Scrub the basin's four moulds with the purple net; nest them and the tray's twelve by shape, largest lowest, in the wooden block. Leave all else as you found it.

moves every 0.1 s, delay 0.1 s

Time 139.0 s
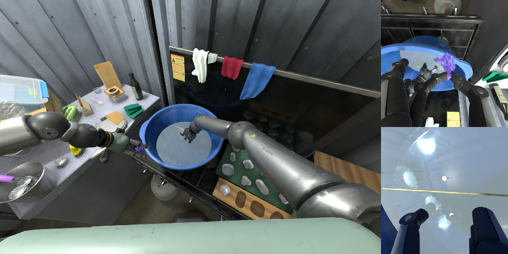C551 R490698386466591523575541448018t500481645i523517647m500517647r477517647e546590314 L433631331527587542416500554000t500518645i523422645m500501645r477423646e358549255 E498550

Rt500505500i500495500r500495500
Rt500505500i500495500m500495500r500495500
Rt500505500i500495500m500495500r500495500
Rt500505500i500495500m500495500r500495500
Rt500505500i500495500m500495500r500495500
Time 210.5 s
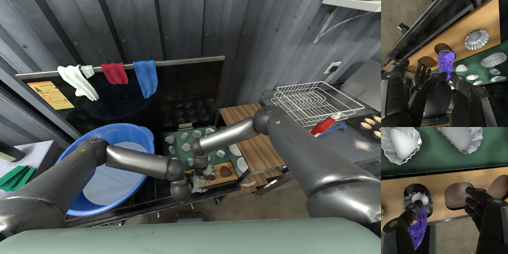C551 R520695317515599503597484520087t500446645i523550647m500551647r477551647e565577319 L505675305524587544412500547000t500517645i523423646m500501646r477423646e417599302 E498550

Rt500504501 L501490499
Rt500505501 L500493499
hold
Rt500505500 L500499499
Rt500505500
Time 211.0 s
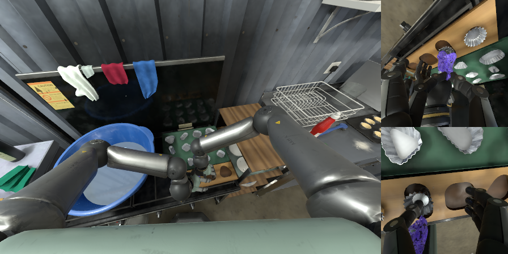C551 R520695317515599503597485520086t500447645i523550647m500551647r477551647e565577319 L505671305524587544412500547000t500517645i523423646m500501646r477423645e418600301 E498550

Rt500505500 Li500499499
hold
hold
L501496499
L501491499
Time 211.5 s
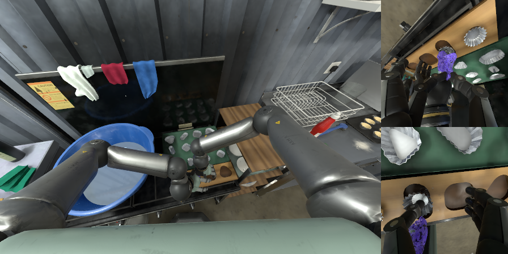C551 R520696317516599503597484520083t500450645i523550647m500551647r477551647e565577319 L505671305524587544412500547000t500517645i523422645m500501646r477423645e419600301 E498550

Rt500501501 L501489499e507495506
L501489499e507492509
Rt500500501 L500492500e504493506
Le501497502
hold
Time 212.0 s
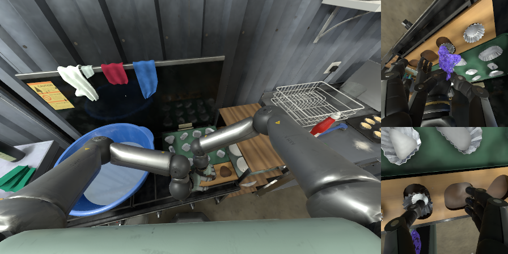C551 R520696317516599503597484520083t500450645i523550647m500551647r477551647e565577319 L505667305524587544412500547000t500517645i523422645m500501646r477423645e421598303 E498550

Rt500499500
hold
R502499499 L501497499e501497504
R501495499t500498500 L500494499e504492507
R500491499 L500493499e505489508
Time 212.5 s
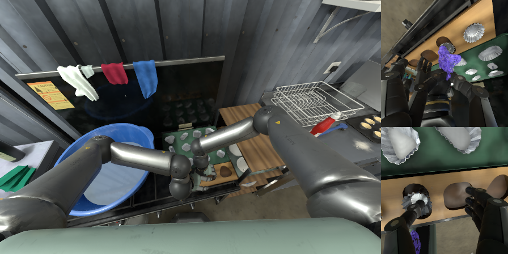C551 R521695317516599503596483520084t500449645i523550647m500551647r477551647e565576319 L505666304524587544412500547000t500517645i523422645m500501646r477423645e423596304 E498550

R500488500 L500493499e505488508
R500488499 L500493498e505488508
R500489499 L501493498e505488509
R500490499 L501495499e504491506
R500490499
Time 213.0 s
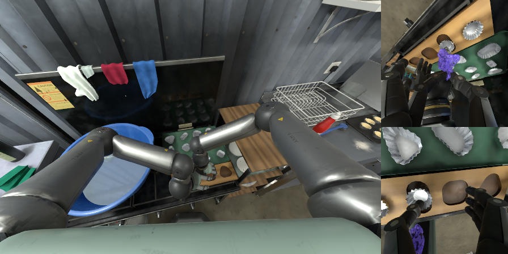C551 R521690317517599504596483520085t500448645i523550647m500551647r477551647e565573320 L506663305524587544412500547000t500517645i523422645m500501646r477423645e426591308 E498550

R500492499
hold
hold
hold
hold
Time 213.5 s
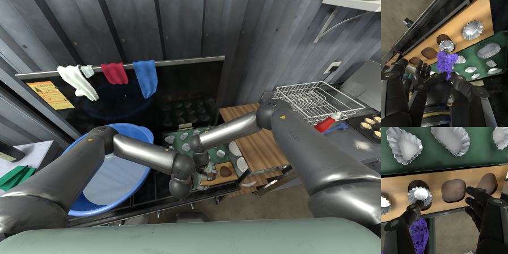C551 R521687317517598503596483520085t500448645i523550647m500551647r477551647e566572320 L505663305523587544412500547000t500517645i523422645m500501646r477423645e426591309 E498550

hold
L500498498
hold
hold
hold
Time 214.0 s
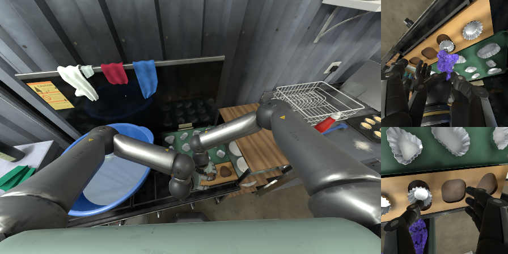C551 R521687317517598503596483520085t500448645i523550647m500551647r477551647e566572320 L505663304523587544412500547000t500517645i523422645m500501646r477423645e427591309 E498550

hold
hold
hold
R500490499 L500499498e498497502
R500481499 L499498497e500492505
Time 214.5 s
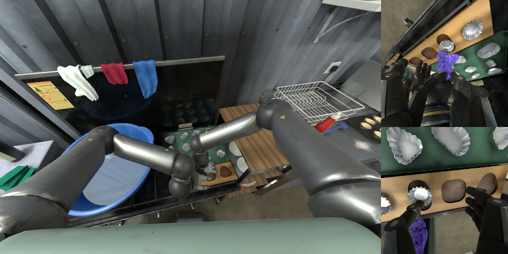C551 R521686317517598503596483520085t500448645i523550647m500551647r477551647e566571321 L505663304523587544412500547000t500517645i523422645m500501646r477423645e427590309 E498550

R500475500 L498498497e500490505
R501473499 L498498497e499491505
R500471499 L498498498e500490505
R500472499 L498498497e501490505
R500472500 L498497497e502490505
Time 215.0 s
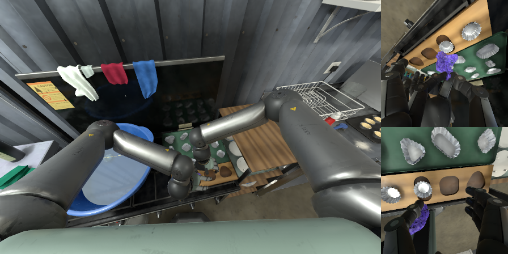C551 R521673317517599504596483520085t500448645i523550647m500551647r477551647e568563322 L504662304523587544412500547000t500517645i523422645m500501646r477423645e428586311 E498550

R500472500e500473502 L498498497e501490505
R501474499e496469502 L498498498e501489505
R501479499e498476501 L497498497e499491504
R503495500 L491499497e491494501
R506511503 L484500498e478496498
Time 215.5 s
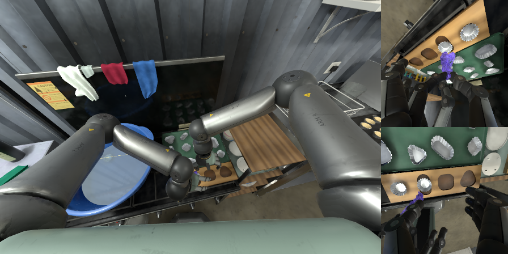C551 R521661317517599504596483520085t500448645i523550647m500551647r477551647e569550322 L503662303523587544412500547000t500517645i523422645m500501646r477423645e430581313 E498550

R509521504 L476500498e465498495
R510525505 L470501498e456497491
R510526504e509523498 L472501498e458495489
R510525504e509522497 L479500498e467495490
R510523504 L490500497
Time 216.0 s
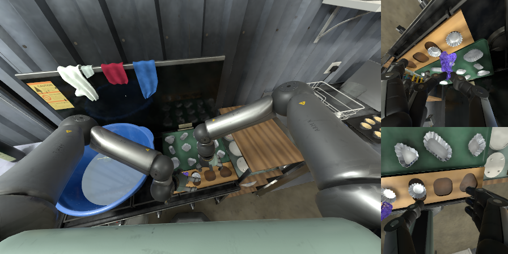C551 R527674320517598503596483520085t500448645i523550647m500551647r477551647e573560321 L489663302523587544412500547000t500517645i523422645m500501646r477423645e410579309 E498550

R509518503 L498499499
R505510501
R502503500
hold
hold
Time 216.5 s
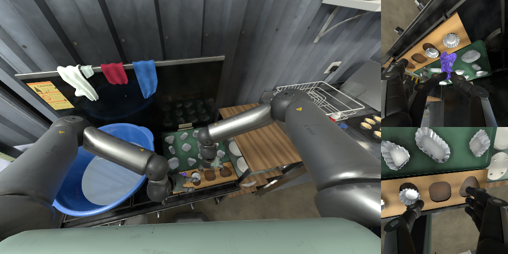C551 R529679321517598503596483520085t500448645i523550647m500551647r477551647e574563321 L488663302523587544412500547000t500517645i523422645m500501646r477423645e409578308 E498550

hold
hold
hold
hold
hold
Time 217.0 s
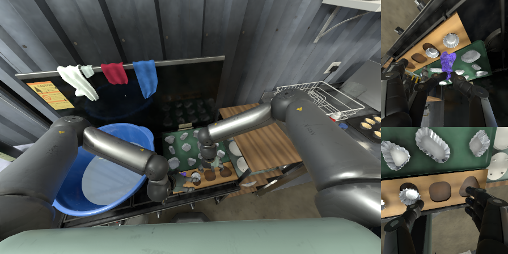C551 R529679321517598504596483520085t500448645i523550647m500551647r477551647e574563321 L488663302523587544412500547000t500517645i523422645m500501646r477423645e409578308 E498550

hold
hold
hold
hold
hold
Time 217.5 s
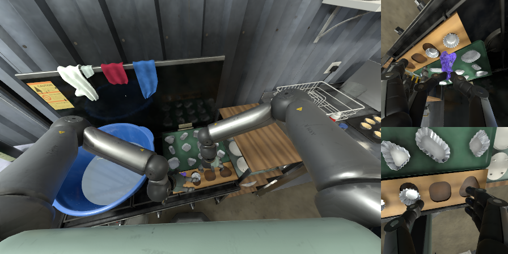C551 R529679321517598504596483520085t500448645i523550647m500551647r477551647e574563321 L488663302523587544412500547000t500517645i523422645m500501646r477423645e409578308 E498550

hold
hold
hold
hold
hold
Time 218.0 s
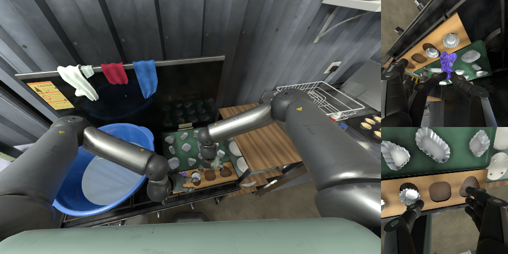C551 R529679321517598504596483520085t500448645i523550647m500551647r477551647e574563321 L488663302523587544412500547000t500517645i523422645m500501646r477423645e409578308 E498550

hold
hold
hold
hold
hold
